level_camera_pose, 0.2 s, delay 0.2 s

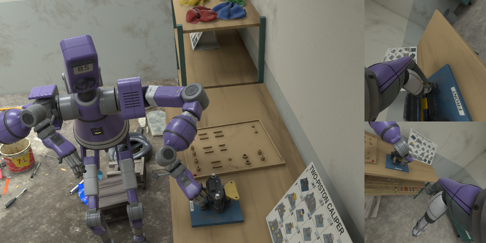R -469 925 1148, 1 100 0, 83 -1 -56, 96, tips 15 -12 123, 21 106 124, 4 106 125, -13 107 122. L -10 1118 1128, 49 86 14, -36 5 93, 1, tips 17 -35 124, 16 -57 125, 7 -45 63, -10 -43 56. Base. Camera 2014, -4 55 83, 100 7 0
R383731537501600500583499444096t500500500i500500500m500500500r500500500 L498780532549586514464505593001t500500500i500500500m500500500r500500500 B500500500

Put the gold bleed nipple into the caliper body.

L497780533550586488514506599000t501484495i502514494
